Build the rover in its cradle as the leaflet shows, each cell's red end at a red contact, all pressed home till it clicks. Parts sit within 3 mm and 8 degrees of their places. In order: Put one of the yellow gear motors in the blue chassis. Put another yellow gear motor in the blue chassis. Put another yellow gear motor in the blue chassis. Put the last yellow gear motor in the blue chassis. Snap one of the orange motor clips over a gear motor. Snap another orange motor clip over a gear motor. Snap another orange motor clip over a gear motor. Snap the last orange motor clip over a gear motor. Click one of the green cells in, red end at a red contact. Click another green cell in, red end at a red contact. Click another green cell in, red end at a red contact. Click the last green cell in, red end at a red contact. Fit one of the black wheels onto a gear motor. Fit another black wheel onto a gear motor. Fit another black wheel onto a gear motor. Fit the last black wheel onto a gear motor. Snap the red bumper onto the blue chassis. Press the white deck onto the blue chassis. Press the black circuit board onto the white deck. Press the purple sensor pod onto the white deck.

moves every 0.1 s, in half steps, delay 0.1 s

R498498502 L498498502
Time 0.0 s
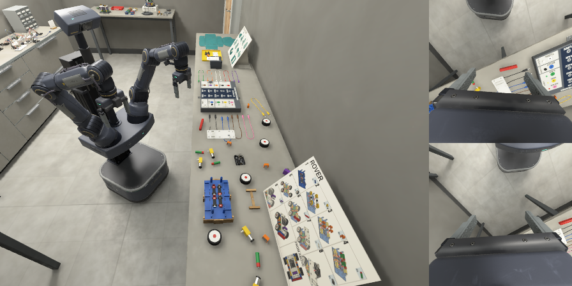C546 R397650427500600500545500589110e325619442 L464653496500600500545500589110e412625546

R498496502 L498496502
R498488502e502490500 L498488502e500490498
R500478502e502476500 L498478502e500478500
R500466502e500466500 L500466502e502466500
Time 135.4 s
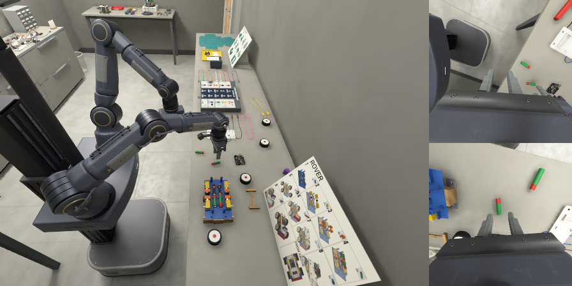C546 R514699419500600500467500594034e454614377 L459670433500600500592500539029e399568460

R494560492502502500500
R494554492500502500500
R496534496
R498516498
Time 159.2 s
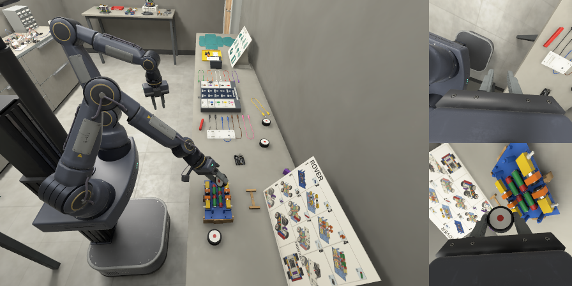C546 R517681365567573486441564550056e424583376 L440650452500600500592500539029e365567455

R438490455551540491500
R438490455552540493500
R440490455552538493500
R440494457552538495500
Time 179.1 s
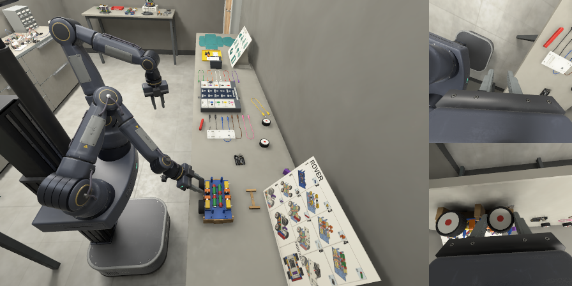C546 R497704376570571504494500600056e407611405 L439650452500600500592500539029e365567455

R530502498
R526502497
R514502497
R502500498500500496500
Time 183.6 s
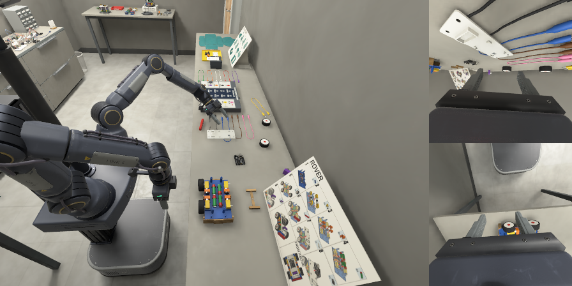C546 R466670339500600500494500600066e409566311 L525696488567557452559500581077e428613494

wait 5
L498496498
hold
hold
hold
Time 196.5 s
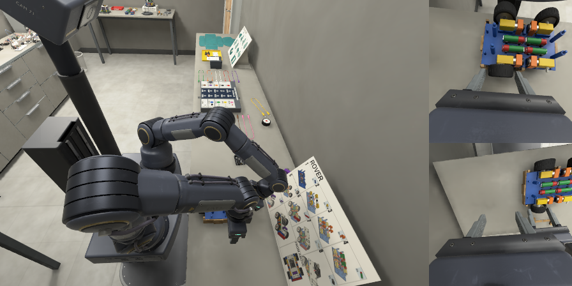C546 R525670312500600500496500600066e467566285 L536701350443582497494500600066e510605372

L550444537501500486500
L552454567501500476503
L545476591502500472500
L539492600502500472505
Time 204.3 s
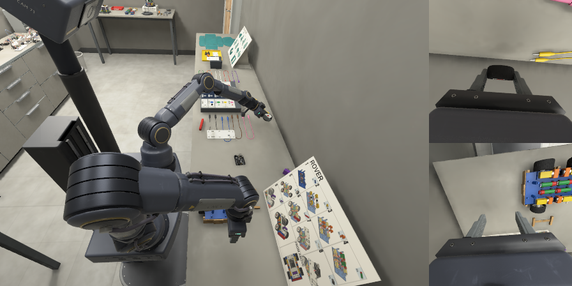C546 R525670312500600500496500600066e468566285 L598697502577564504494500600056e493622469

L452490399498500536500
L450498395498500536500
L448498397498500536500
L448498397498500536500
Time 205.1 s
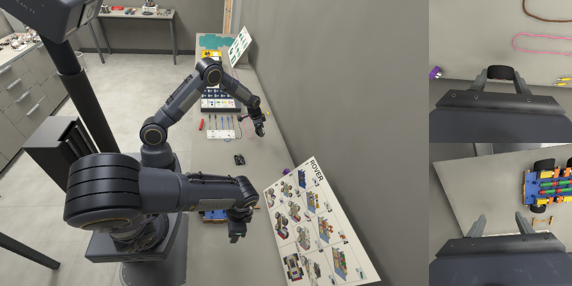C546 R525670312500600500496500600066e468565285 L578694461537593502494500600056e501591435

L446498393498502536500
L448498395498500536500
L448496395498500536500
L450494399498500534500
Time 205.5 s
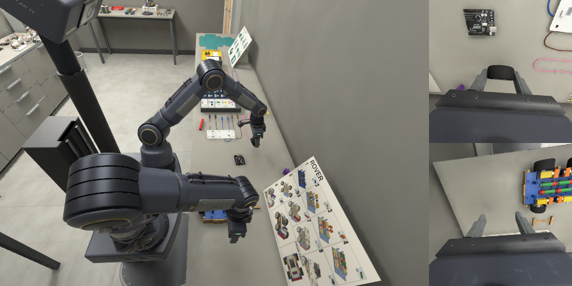C546 R525670312500600500496500600066e468565285 L567694438512599501494500600056e503586418

L448494399498500534500
L446494397498502536500
L450492399498502534500e509510442
L450492399496500534500e509514444
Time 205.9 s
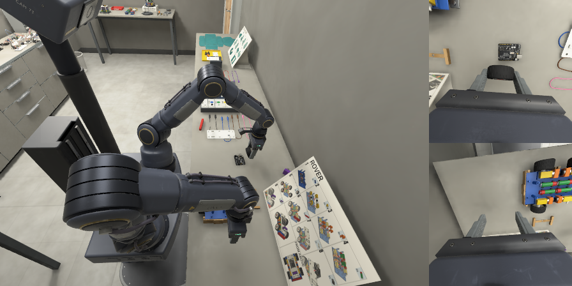C546 R525670312500600500496500600066e468565285 L556693417487599500494499600056e503586405

L450492397496500534500
L449490401498500534500
L450492399498500534500
L449502403498500534500
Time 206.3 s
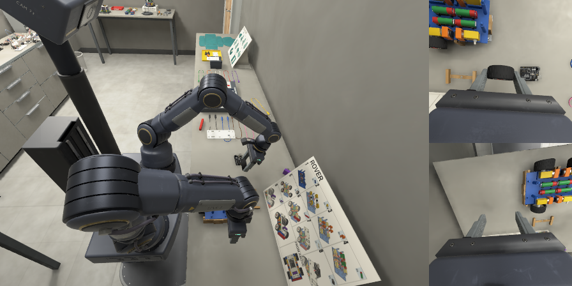C546 R525670312500600500496500600066e467566285 L546691395463593499494499600056e505588394

L453516411496500532500
L465542436497500524500
L484564471499498514500
L492560492500498508500
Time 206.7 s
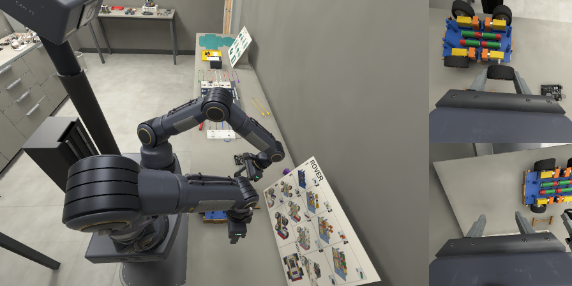C546 R525670312500600500496500600066e467566285 L538697379445583497495499600056e509596386

L498540500
L500518502
hold
hold
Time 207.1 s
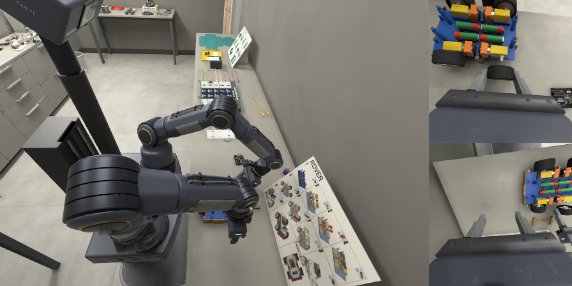C546 R525670312500600500496500600066e467566285 L538704378443582497494500600056e514603385

hold
hold
L498500502
L498500504
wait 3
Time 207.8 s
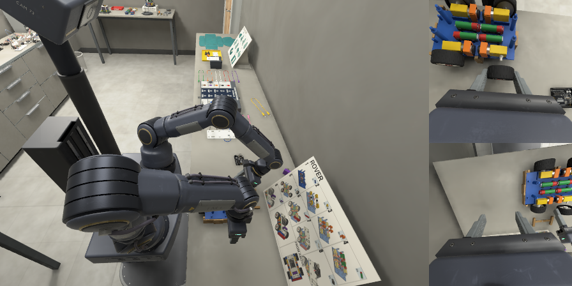C546 R525670312500600500496500600066e467566285 L538705379443582497494500600056e514603385

L492496500
L486496499
L484496499
L484498499
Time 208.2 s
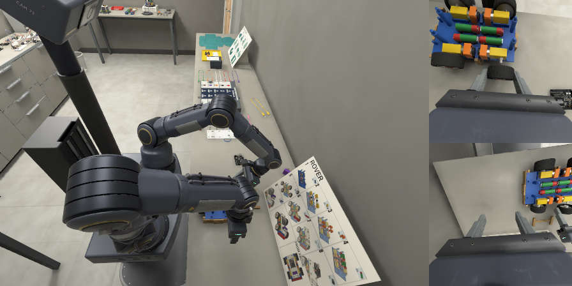C546 R525670312500600500496500600066e467566285 L536704379443582497494500600056e513602385

L486498499
L486498499e494494494
L488498501e494494494
L488498501e496496496
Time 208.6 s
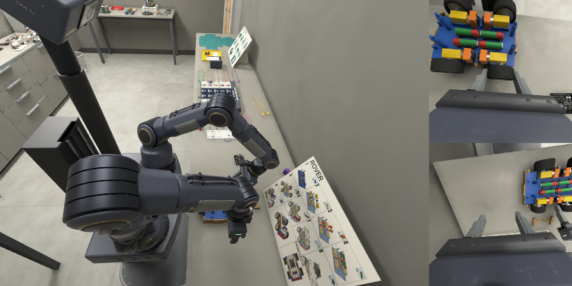C546 R526670312500600500496500600066e467566285 L533704378443582497494500600056e512600384

L490498501
hold
hold
hold
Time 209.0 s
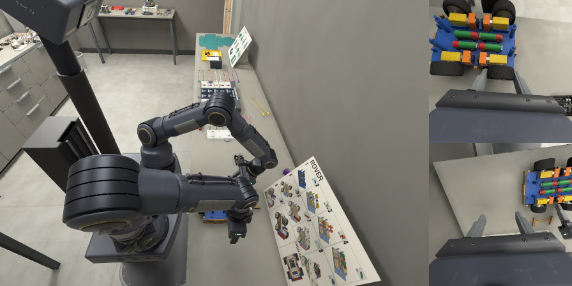C546 R525670312500600500496500600066e467566285 L532704378443582497494500600056e511599384

L488500499
L476502499
L472500498
L464502498
L464502498500502504500
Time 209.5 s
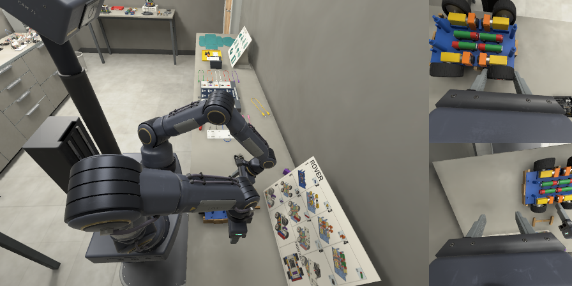C546 R526670312500600500496500600066e467566285 L531704378445583497494500600056e510597384

L468504498
L482502499
L496502500
L506502500
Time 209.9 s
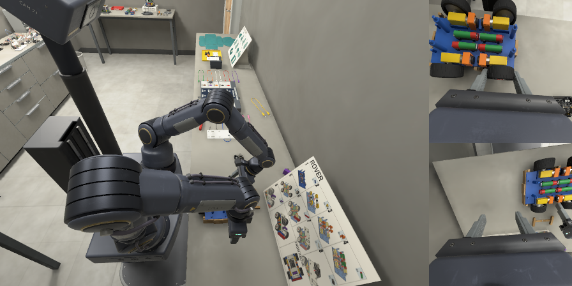C546 R526670312500600500496500600066e467566284 L531704378446584497493500600056e509596384

L512500503
L510500503
hold
hold
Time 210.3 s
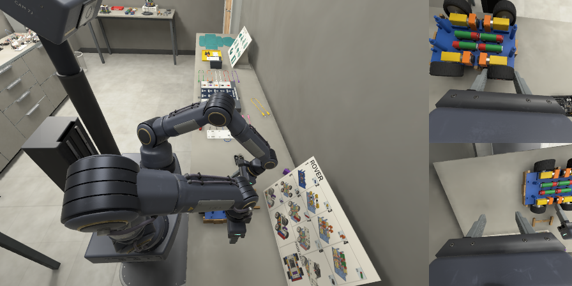C546 R525670312500600500496500600066e467566285 L532704378443582497494500600056e512599384

hold
L502498502
L498498502500500498510
L496498502
hold
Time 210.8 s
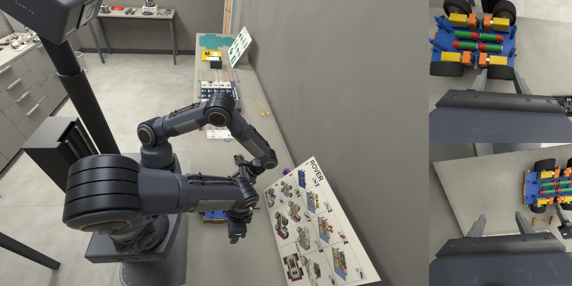C546 R526670312500600500496500600066e468566285 L532704378443582497494500600056e512599384

hold
hold
hold
R498500500 L500498500
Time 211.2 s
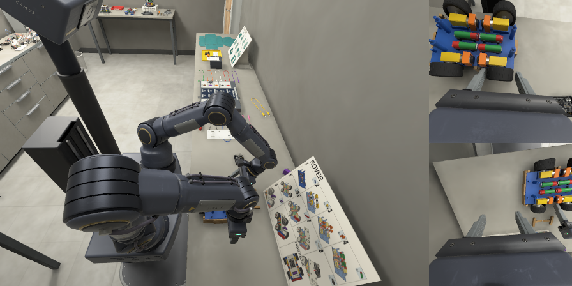C546 R526670312500600500496500600066e468566285 L532704378443582497494500600066e511599384

R499498490 L506490500
R497498478 L514476503
R498498456 L528454506500498498500
R499500438 L535438512502496496494
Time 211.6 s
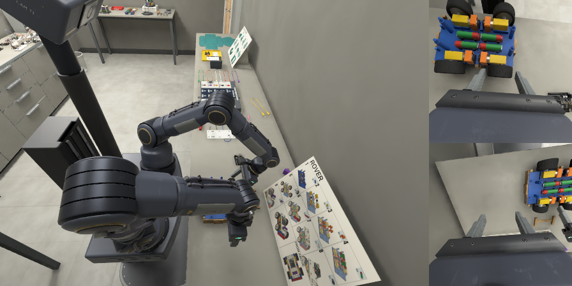C546 R526670309500600500496500600066e467566284 L534700379443582497494500600066e511598385

R500498428 L522442541508488494500
R500498430 L498454572515478491489
R499498448 L475474595517472487500e465452526
R498498468 L460488600517472487484
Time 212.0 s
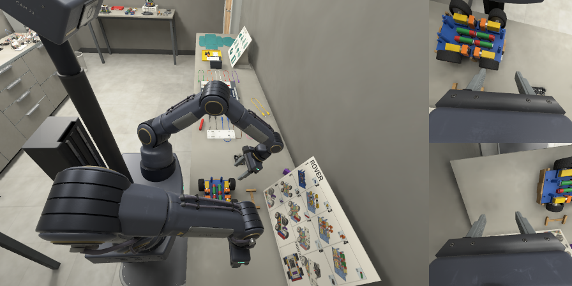C546 R526670294500600501496499600066e463566280 L537690389448586497482493598066e507592389

L454496600517472487500
R498498496 L456496602517472487479
L456496600515472487500
L456496600515472487494
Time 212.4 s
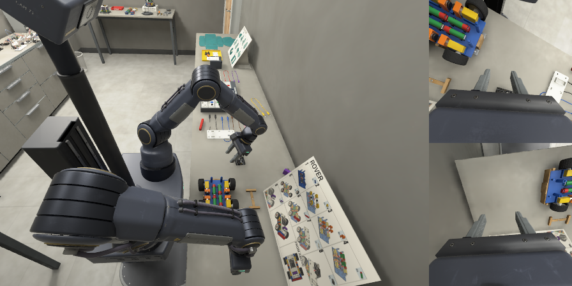C546 R526670291500600500496500600066e462566279 L528689411458591497461485591045e499582396

L454496600515470487500
L456496600513470487497e474480533
L456496602511470487500
L456496600511470487500
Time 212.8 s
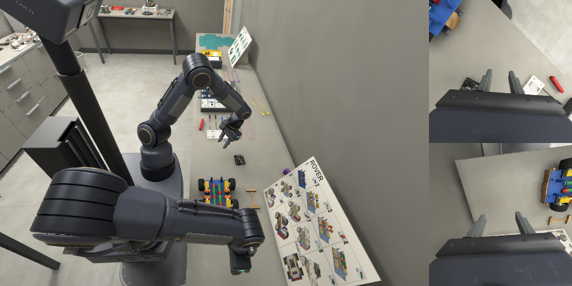C546 R526670291500600500496500600066e462566279 L519688432468595498440482578036e492577404

L457496598511470489500
L454494600511470489500
L456494600511470487500
L457496598509470486500
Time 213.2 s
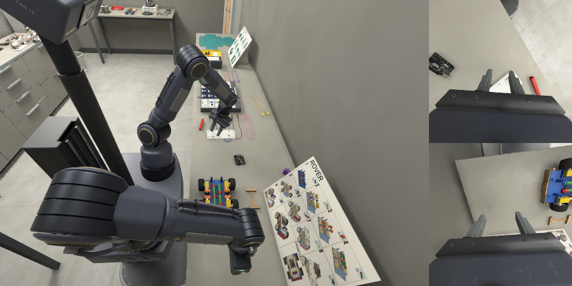C546 R526670291500600500496500600066e463566279 L510687453477597498423483561036e487574414

L456496600507468486500
L456494600507468486500
L456494600507470486500
R498500500 L456496600505468486500
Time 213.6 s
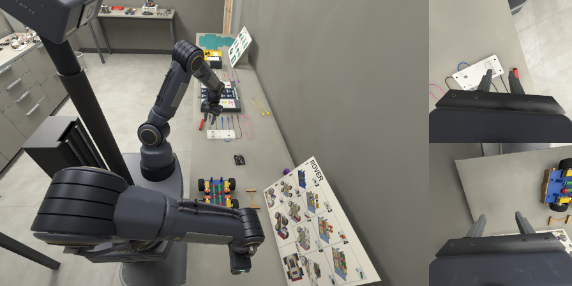C546 R526670291500600500496500600066e463566279 L502687472486599499411488543036e482573425

L456500600505468486500e497518552
L459506594503470486500e503524552
L468532570503474488500
L480558543502480492500
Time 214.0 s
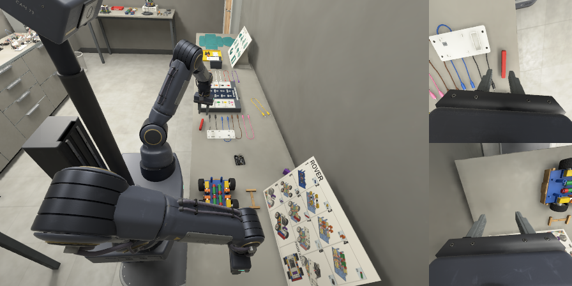C546 R526670291500600500496500600066e463566279 L493687493496600499402497521036e481577436

L491558520502488496500
L498538504
L498516498
hold
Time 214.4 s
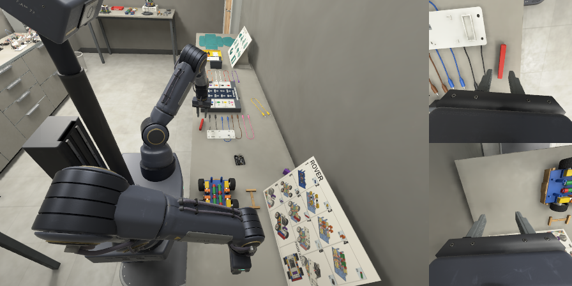C546 R526670291500600500496500600066e463566279 L490698499500600500401500511036e485584444

L498498498
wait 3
L498498498
hold
L498498498
hold
hold
L496512496
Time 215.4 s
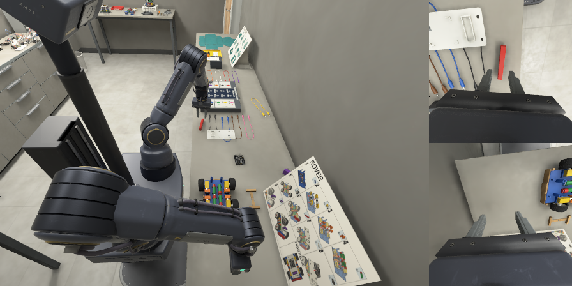C546 R526670291500600500496500600066e463566279 L490698499500600500401500511036e485584444

L496528494500502500500
L496550494
L496562494500502498500
L496556496
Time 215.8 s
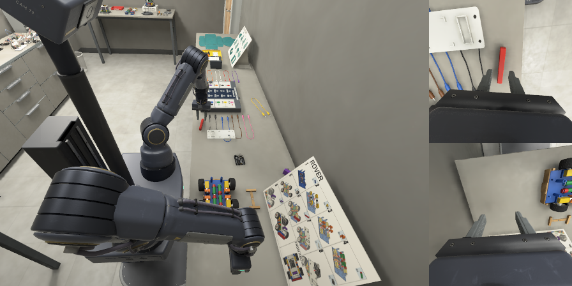C546 R526670291500600500496500600066e463566279 L490704498500600500401500512036e486587447

L498538498
L498516498500500500500
L498504498
hold
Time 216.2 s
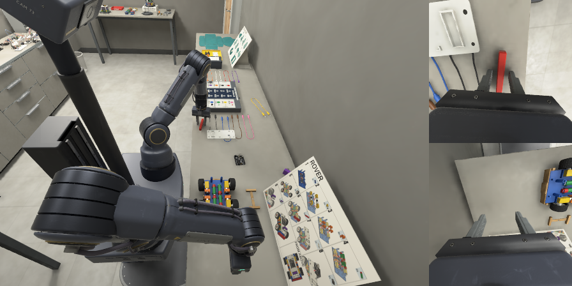C546 R526670291500600500496500600066e463566279 L489713497500600500401500513036e488592451

L500498500500500500464
hold
hold
hold
hold
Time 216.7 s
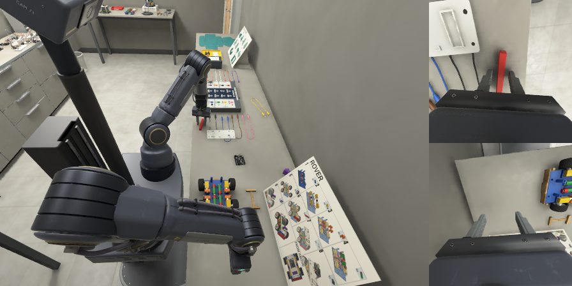C546 R526670291500600500496500600066e463566279 L490713497500600500401500512036e489592451

hold
hold
hold
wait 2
L498486498
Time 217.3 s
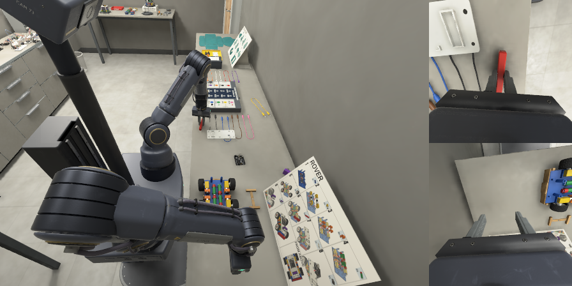C546 R526670291500600500496500600066e463566279 L490713498500600500401500513014e489592451

L498468498
L498440494500504500500
L499422482500508500500
L505428450500516500500
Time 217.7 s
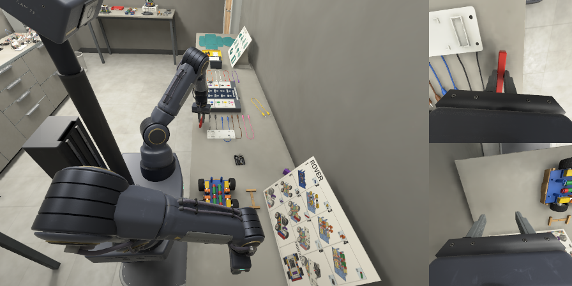C546 R526670291500600500496500600066e463566279 L490705497500600500401500514014e486587448

L513450419500522500500
L516468399500526500500e469452436
L516482393500526500500
L516488389500526500500
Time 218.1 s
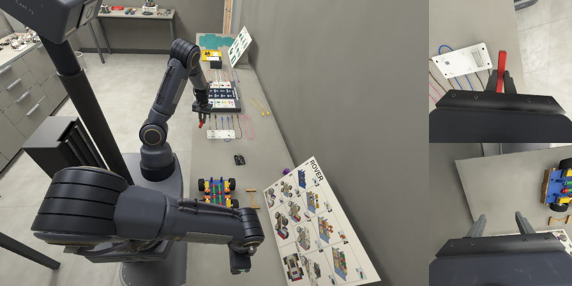C546 R526670291500600500496500600066e463566279 L492695482501600500404501528014e478575435

L516488389500526500500
L516488391498526500500
L516488391498526500500
L518488389500528500500
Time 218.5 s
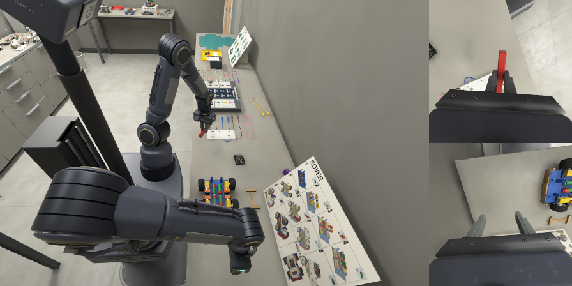C546 R526670291500600500496500600066e463566279 L496693459501600500411500546014e471568424

L518486387500528500500
L516486387500526500500
L516488391498526500500
L516488391498528500500
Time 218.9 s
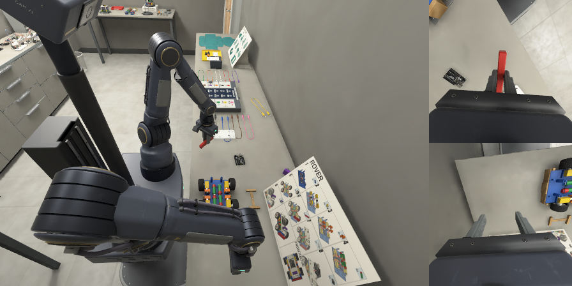C546 R526670291500600500496500600066e463566279 L500690432500600501424500565014e465565413

L516488389498528500500e487496443
L516486389498526500500e487498441
L518486389498526500500e487500447
L518488387498526500500e489502451
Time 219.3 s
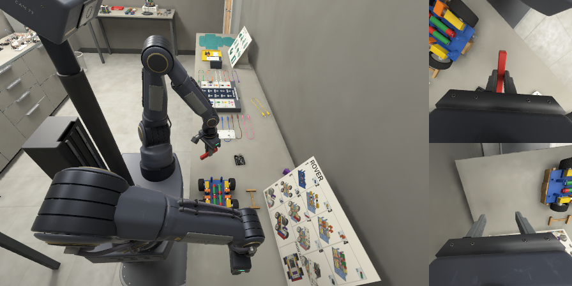C546 R526670291500600500496500600066e463566279 L504688412500600500436500577014e462564401

L516488391498526500500e493504454
L516488389498528500500
L518486387498528500500
L518488391498526500500
